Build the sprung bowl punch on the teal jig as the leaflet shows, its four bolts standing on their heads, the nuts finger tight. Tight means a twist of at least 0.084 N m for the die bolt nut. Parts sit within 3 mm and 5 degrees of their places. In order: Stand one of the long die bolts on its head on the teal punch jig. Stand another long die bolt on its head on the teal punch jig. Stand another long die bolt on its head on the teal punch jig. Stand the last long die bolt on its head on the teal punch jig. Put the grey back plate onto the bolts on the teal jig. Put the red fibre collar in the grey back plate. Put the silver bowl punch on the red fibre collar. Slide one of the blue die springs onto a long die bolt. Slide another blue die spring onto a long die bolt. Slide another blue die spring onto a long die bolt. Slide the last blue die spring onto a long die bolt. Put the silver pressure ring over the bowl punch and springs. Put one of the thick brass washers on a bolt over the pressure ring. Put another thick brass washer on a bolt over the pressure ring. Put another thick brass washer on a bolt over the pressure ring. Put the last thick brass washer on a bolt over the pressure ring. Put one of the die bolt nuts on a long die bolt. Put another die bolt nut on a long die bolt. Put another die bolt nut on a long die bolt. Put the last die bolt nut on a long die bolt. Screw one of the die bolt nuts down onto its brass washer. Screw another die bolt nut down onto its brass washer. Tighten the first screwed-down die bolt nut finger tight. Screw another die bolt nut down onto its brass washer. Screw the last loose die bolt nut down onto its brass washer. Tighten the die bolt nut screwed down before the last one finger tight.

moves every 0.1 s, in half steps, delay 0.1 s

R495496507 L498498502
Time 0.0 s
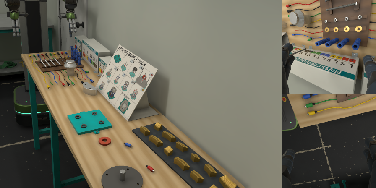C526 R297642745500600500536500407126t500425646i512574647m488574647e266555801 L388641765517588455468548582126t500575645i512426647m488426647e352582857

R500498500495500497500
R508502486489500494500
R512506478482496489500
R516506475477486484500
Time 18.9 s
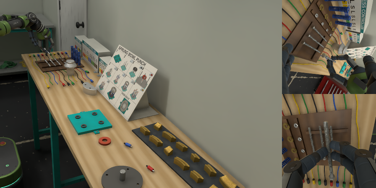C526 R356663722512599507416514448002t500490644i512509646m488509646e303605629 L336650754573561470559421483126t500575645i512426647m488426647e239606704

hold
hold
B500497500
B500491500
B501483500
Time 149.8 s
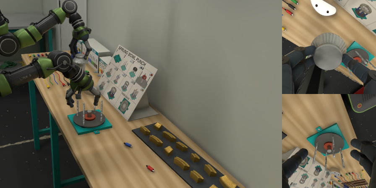C526 R452646520500594534400503492080t500451645i512548646m488548646e367605445 L434627607499600500584501445045t500530645i512468646m488468646e354606571

L547492370498538498500
L547496370498538500500
L549498370498536500500
L549504370500536500500
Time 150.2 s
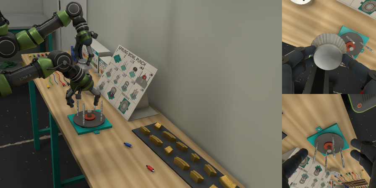C526 R452646520500594534400503492080t500451645i512548646m488548646e367605445 L442626584500600500570500428045t500530645i512468646m488468646e358606568

L547510372500536498500
L541530383500532498500
L534550401498528498500
L519578436
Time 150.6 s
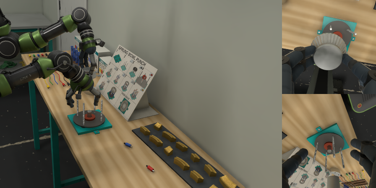C526 R452646520500594534400503492080t500451645i512548646m488548646e367605445 L450630563500600500554500416045t500530645i512468646m488468646e362605564

L507596470
L499592494
L496572503
L496540503
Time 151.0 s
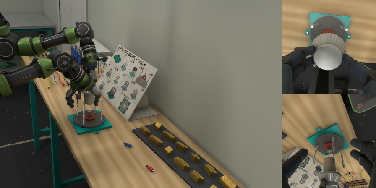C526 R452646520500594534400503492080t500451645i512548646m488548646e367605445 L452645557500600500549500413045t500530645i512468646m488468646e359606562

hold
hold
hold
hold
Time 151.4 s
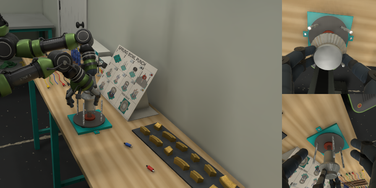C526 R452646520500594534400503492080t500451645i512548646m488548646e367605445 L452650558500600499549499413045t500530645i512468646m488468646e358606562

hold
hold
L496496503
hold
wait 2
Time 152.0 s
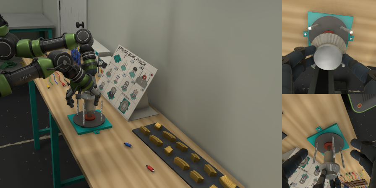C526 R452646520500594534400503492080t500451645i512548646m488548646e367605445 L452650558500600499549499413045t500530645i512468646m488468646e358606562

L498506498502502500500
L498514498
L498520498
L498518498502500500500
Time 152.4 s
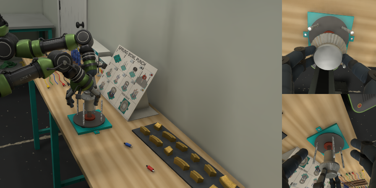C526 R452646520500594534400503492080t500451645i512548646m488548646e367605445 L452652558500600500548500413045t500530645i512468646m488468646e358606562

L498518498
L498520498
L498526498
L498530500
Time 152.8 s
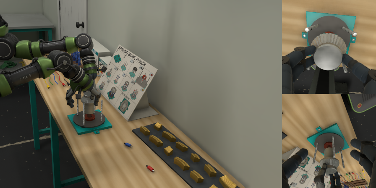C526 R452646520500594534400503492080t500451645i512548646m488548646e367605445 L452656558500600501549501413045t500530645i512468646m488468646e358606562

L498526500
L498520500
L498510500
hold
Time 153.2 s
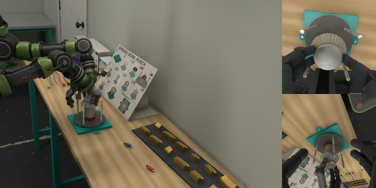C526 R452646520500594534400503492080t500451645i512548646m488548646e367605445 L452661558500600501549501413045t500530645i512468646m488468646e358606562

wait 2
L498502498t500476492i500522494m500522494
Lt500490497i500509498m500509498
Lt500501500i500499500m500499500
Lt500502500i500498500m500498500
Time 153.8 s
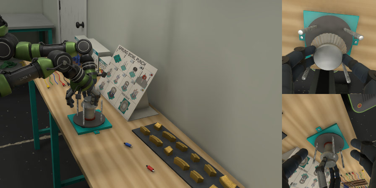C526 R452646520500594534400503492080t500451645i512548646m488548646e367605446 L452661558500600501549501413048t500532645i512467646m488467646e358606562

Lt500502500i500497500m500497500
L498500500t500503500i500496500m500496500
Lt500509500i500492500m500492500
Lt500508501m500494500
Li500496500
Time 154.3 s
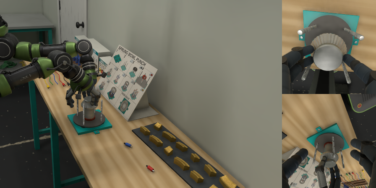C526 R452646520500594534400503492080t500451645i512548646m488548646e367605446 L452662558500600501549501413060t500538645i512461646m488461646e358606562

hold
hold
hold
R492488491491500497500 L498476500
R488474480483498495500 L496452503500498500500
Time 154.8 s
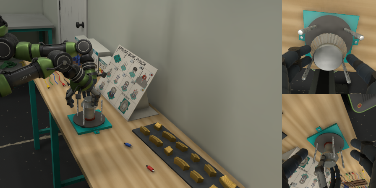C526 R452646519501594533400503492080t500451645i512548646m488548646e367605445 L452661558500600501549501413066t500542645i512459646m488459646e358606562

R482454467472498489500 L496424521500490500500
R478440453460498482500 L491410542500482500500
R474426442453498472500 L489404567500474502500
R476416431447498464500 L486406584500468502500
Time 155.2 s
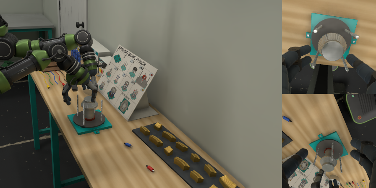C526 R449637512509599513401511490080t500451645i512548646m488548646e369604441 L451647564500600501556501417066t500542645i512459646m488459646e358606563

R481408426447498454500 L486410596500464502500
R485406425450498448500 L485414600502462502500
R490406429457498440500 L483420604502460502500
R495408434464498435500 L484424606503460504500
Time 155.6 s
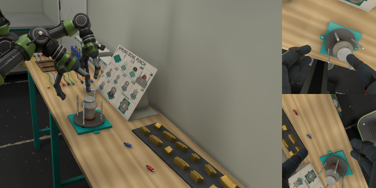C526 R447621499537592485408535482080t500451645i512548646m488548646e372602430 L449632580499600501573501431066t500542645i512459646m488459646e360605567

R496412440474496431500 L484430610503458504500
R497416446482494428500 L483436615503456504500
R496422454490490429500 L482446619502454502500
R495430460496488430500 L482454621502454502500
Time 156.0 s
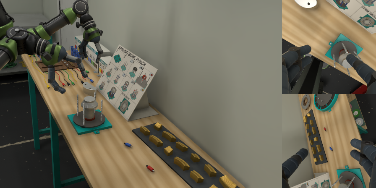C526 R447606489571567477429565473080t500451645i512548646m488548646e380595414 L447621600497600501588503452066t500542645i512459646m488459646e364603574

R493442469502486439500 L482466619502456502500
R492456477505486446500 L483476611502458502500
R493470485505488461500 L485486590502466502500
R494480491505492473500 L489492567502474502500
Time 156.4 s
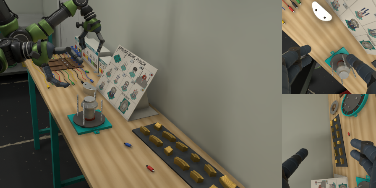C526 R447597485590541484456585470080t500451645i512548646m488548646e390587402 L444616619496600501597504475066t500542645i512459646m488459646e366601581

R495490495504496485500 L492496538
L495498517500494500500
L496498503
hold
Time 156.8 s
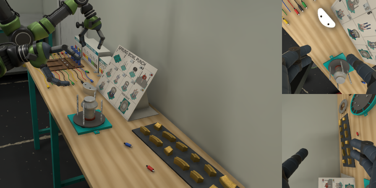C526 R447596484593535487463588471080t500451645i512548646m488548646e391585400 L444616624495600500598505481066t500542645i512459646m488459646e367600583

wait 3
R496500499 L498500498
hold
hold
R496498499
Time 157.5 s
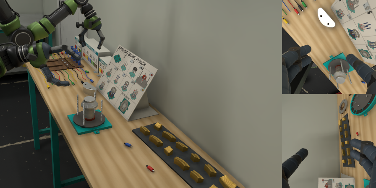C526 R447596484593535487463588471080t500451645i512548646m488548646e392585400 L444616624495600501598505481066t500542645i512459646m488459646e367600582

hold
hold
hold
B500503500
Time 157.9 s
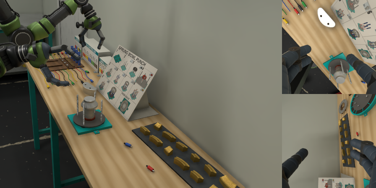C526 R447596484593535487463588471080t500451645i512548646m488548646e392585400 L444616624495600501598505481066t500542645i512459646m488459646e367600582

B500512500
B500524500
B499537499
B499548499
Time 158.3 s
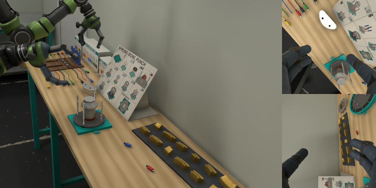C526 R443596490593535487462588471080t500451645i512548646m488548646e388586408 L440616630495600501598505481066t500542645i512459646m488459646e363600590

B499556499
B499561500
B499564500
B499563499
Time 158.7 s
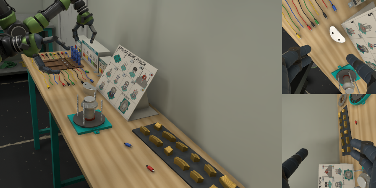C526 R429596513593535486463588471080t500451645i512548646m488548646e375585430 L427616653495600500598505481066t500542645i512459646m488459646e350600611

B499560499
B499554499
B499546500
B499535500
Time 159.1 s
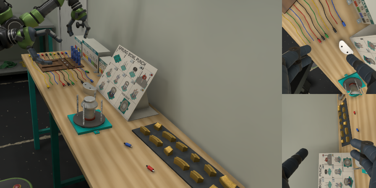C526 R418596533593535486463588471080t500451645i512548646m488548646e363585449 L415616673496600500598504481066t500542645i512459646m488459646e339600631

B500523500
R502502489500500500500 B500510499
R504502489
hold
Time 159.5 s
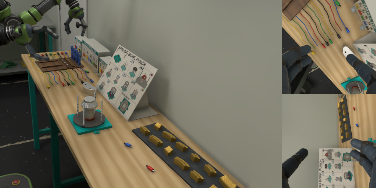C526 R415596538593535486462588471080t500451645i512548646m488548646e359585454 L413616678495600500598504481066t500542645i512459646m488459646e336600636

hold
hold
hold
hold
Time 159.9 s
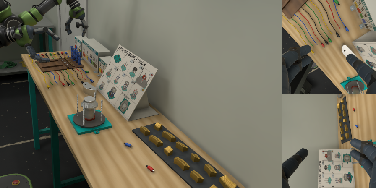C526 R415596537593535486462588471080t500451645i512548646m488548646e360585454 L413616676495600501598505481066t500542645i512459646m488459646e336600636

hold
hold
hold
hold
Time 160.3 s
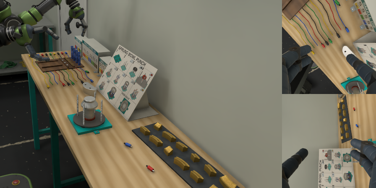C526 R415596538593535486462588471080t500451645i512548646m488548646e360585454 L413616677495600501598505481066t500542645i512459646m488459646e336600636

R498504498 L498504498
R496514501e498516500 L496514501e500514500
R496526503e498530500 L496528503e500528500
R496540501e498544500 L496540501e502544502
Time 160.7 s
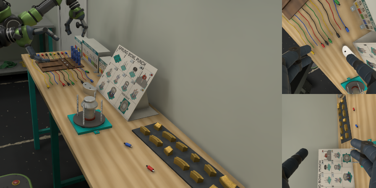C526 R415598537593535486462588471080t500451645i512548646m488548646e360587454 L413618677495600501598505481066t500542645i512459646m488459646e336602636

R498550500e498552500 L498550500e500550500
R498564498e498554500 L498562498e498556498
R498564498e498556502 L498564498e498556498
R498560498e498554500 L498560498e498556498
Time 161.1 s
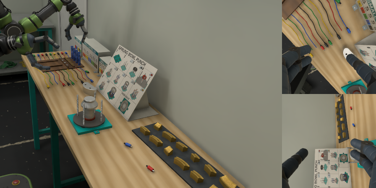C526 R415608537593535486462588471080t500451645i512548646m488548646e360596454 L413628677495600500598505481066t500542645i512459646m488459646e336611636

R496554501e498554500 L498554500e500554500
R496552501e498554500 L498552500e500552500
R496550501e498552500 L498550500e502552502
R498550498e498552500 L498550500e500552500
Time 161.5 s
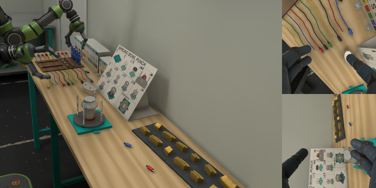C526 R415617538593535486462588471080t500451645i512548646m488548646e360605455 L413638677495600501598505481066t500542645i512459646m488459646e335621636

R498548498e498552500 L498548500e502552502
R498550498e498552500 L498550498e502552502
R498550500e498554500 L498550498e500552500
R498552500e498554500 L498550498e500552500
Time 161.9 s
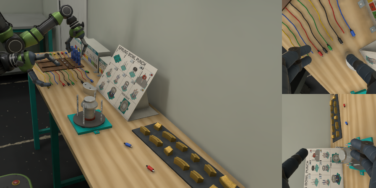C526 R415626537593535486462588471080t500451645i512548646m488548646e360614454 L413647677495600501598505481066t500542645i512459646m488459646e336630636

R498550500e498554500 L498550500e500552502
R498552500e500554500 L498550500e500552502
R498552498e500554500 L498552500e500552500
R498552498e500554500 L498552500e500552500
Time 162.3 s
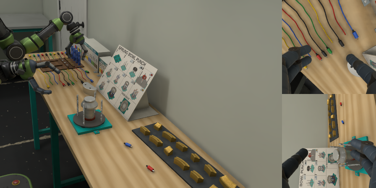C526 R415635537593535486462588471080t500451645i512548646m488548646e360623455 L413656677495600501598505481066t500542645i512459646m488459646e336639636

R498552498e500554500 L498552500e500552500
R498546500e500554500 L498546500e502552502
R496538501e500552500 L498538498e505548503
R498524500e500536500 L498524498e505534503
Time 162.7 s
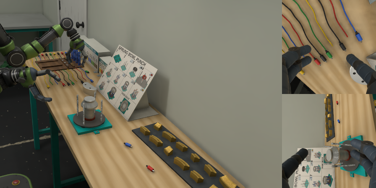C526 R415644537593535486462588471080t500451645i512548646m488548646e360632454 L413664677495600501598505481066t500542645i512459646m488459646e336647636

hold
L498502500
hold
hold
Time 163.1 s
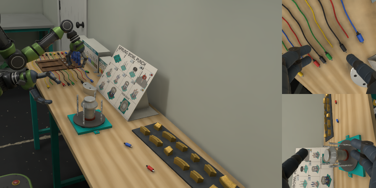C526 R415645537593535486462588471080t500451645i512548646m488548646e360634454 L413665677495600501598505481066t500542645i512459646m488459646e336650636

L494496523t500493500i500507500m500507500
L490490548t500488500i500512500m500512500
L486484584t500488500i500512500m500512500
L484482606t500489500i500512500m500511500
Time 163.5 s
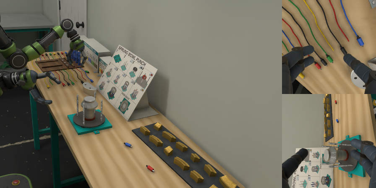C526 R415645537593535486462588471080t500451645i512548646m488548646e360634454 L412664684495600501598505481047t500532646i512468646m488469646e337648640

L481482625t500493498i500505499m500505499
L480482631t500497500i500502500m500502500
L478482634t500495499i500503500m500503500
L478484634t500487496i500510498m500510498
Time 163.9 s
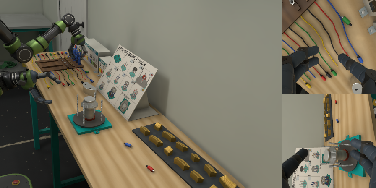C526 R415645538593535486462588471080t500451645i512548646m488548646e360634454 L409661706495600500598505481034t500525645i512474646m488474646e341642652

L478486634t500498500i500501500m500501500
L480488633502498500500t500493499i500507499m500507499
L482492629t500507502i500497501m500497501
L482494621t500506502
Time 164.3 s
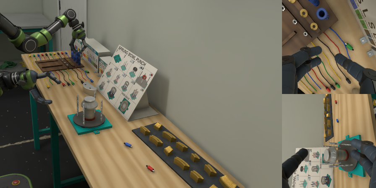C526 R415645538593535486462588471080t500451645i512548646m488548646e360634454 L406659729495600500598505481022t500519644i512480645m488480645e343632666

L484504594m500496501
L488510563
L493510532
hold
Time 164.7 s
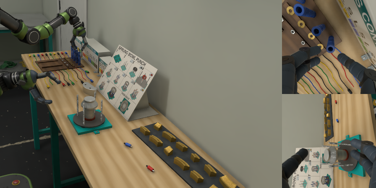C526 R415645538593535486462588471080t500451645i512548646m488548646e360634454 L404661742495600500598505482032t500525646i512476646m488476646e344624675

hold
L498500498
hold
hold
L503516495
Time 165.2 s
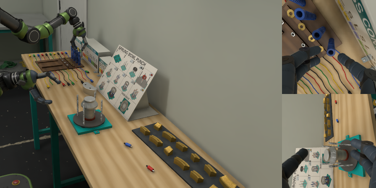C526 R415645538593535486462588471080t500451645i512548646m488548646e360634454 L404661742495600501598505482032t500525646i512476646m488476646e344624675

L507530493
L507540491
L505536495
L501524496
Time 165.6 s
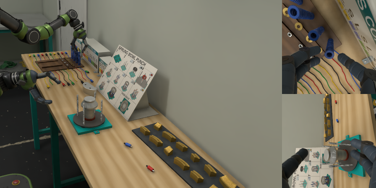C526 R415645538593535486462588471080t500451645i512548646m488548646e360634454 L405666742495600501598505482032t500525646i512476646m488476646e344625674

hold
hold
hold
hold
hold
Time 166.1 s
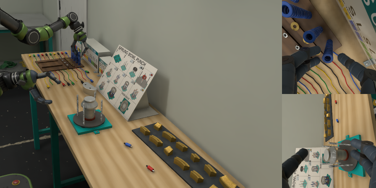C526 R415645538593535486462588471080t500451645i512548646m488548646e360634454 L406669741495600501598505482032t500525646i512476646m488476646e343625673

Lt500495500i500504500m500504500
hold
Lt500494500m500505500
Lt500494500i500504500m500505500
Lt500495500i500504500m500504500
Lt500494499i500504500m500505500
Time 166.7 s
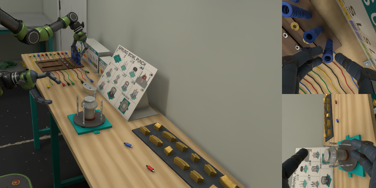C526 R415645538593535486462588471080t500451645i512548646m488548646e360634454 L406669741495600501598505482019t500518646i512481646m488482646e343625673

Lt500494500i500504500m500505500
Lt500495500i500504500m500505500
Lt500498499i500501500m500502499
Lt500492496i500506498m500506497
